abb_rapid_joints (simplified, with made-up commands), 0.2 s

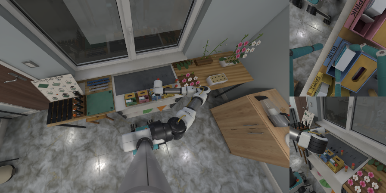R joints 68 61 -98 128 65 -77 73, 415 -232 840, -2 0 -100, 100 -2 -2, 76, tips 0 -50 199, 36 20 200, -36 21 200. Torso joints 430. Base. Camera 36 -22 1929, 35 -8 -93, -22 -97 0
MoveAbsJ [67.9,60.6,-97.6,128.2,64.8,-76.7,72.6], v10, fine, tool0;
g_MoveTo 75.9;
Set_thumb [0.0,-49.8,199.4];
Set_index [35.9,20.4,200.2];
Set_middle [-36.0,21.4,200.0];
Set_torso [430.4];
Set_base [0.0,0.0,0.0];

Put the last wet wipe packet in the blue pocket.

MoveAbsJ [67.9,60.6,-97.6,128.3,64.8,-76.7,72.6], v10, fine, tool0;
g_MoveTo 86.2;
Set_thumb [0.0,-50.0,199.4];
Set_index [42.9,24.4,200.2];
Set_middle [-43.0,25.4,200.0];
Set_base [0.0,-0.1,0.0];
